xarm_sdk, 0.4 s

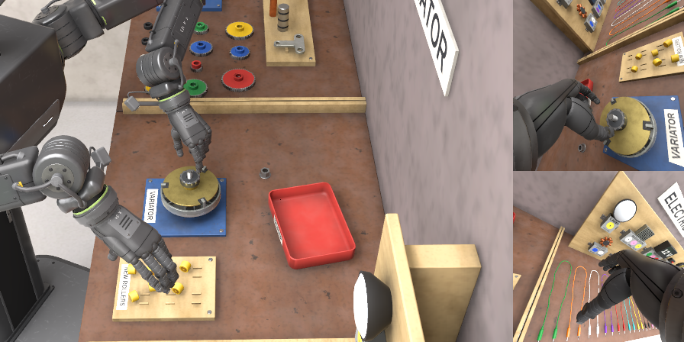R 561 -308 341, 0 0 -100, 100 0 0, 81, tips 13 -10 103, 18 89 104, 3 90 105, -11 90 102, -24 88 86. L 424 106 142, 0 1 -100, -91 42 0, 32, tips 12 -9 105, 13 -70 106, 6 -37 63, -9 -34 56, -18 -33 50. Base. Camera 979 -905 1235, -27 66 -70, 92 39 1
right.set_servo_cartesian([560.9, -307.8, 341.4, -179.8, 0.0, 89.9])
right.set_gripper_position(850)
right.move_thumb(12.5, -10.4, 103.3)
right.move_index(17.7, 89.0, 104.3)
right.move_middle(3.3, 89.6, 105.3)
right.move_ring(-10.5, 89.9, 102.2)
right.move_little(-23.7, 87.8, 85.8)
left.set_servo_cartesian([423.6, 105.8, 142.3, 179.9, 0.4, -115.1])
left.set_gripper_position(339)
left.move_thumb(12.2, -8.6, 104.5)
left.move_index(12.7, -70.0, 105.7)
left.move_middle(5.7, -36.8, 62.5)
left.move_ring(-8.8, -34.0, 55.5)
left.move_little(-18.3, -32.7, 49.9)
base.move(0.0, 0.0, 0.0)

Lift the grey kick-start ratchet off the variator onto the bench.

right.set_servo_cartesian([560.9, -307.3, 341.7, -179.9, 0.0, 89.9])
left.set_servo_cartesian([422.1, 103.9, 137.2, 179.9, 0.1, -115.2])
left.move_thumb(12.3, -9.1, 104.5)
left.move_index(12.7, -70.1, 105.7)
left.move_middle(5.7, -36.8, 62.6)
left.move_ring(-8.8, -34.0, 55.6)
left.move_little(-18.0, -32.7, 50.0)
base.move(0.0, -0.1, 0.0)
